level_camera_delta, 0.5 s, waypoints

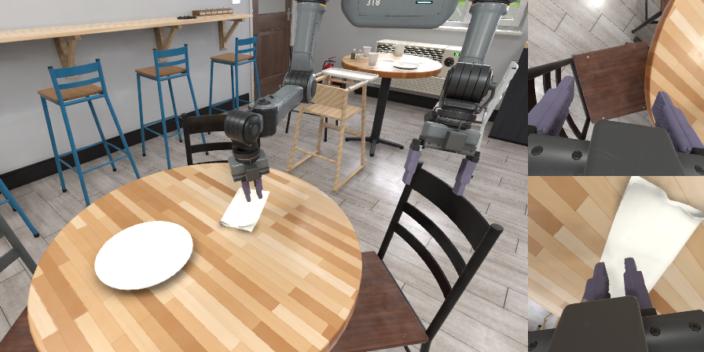R -30 490 708, 10 99 9, -96 12 -27, 21. L 358 360 560, -17 95 -26, -97 -11 23, 94. Base. Camera 1330, 0 52 85, 100 0 0

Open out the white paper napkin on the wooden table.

R519510524496538508500 L500500500 B500500500
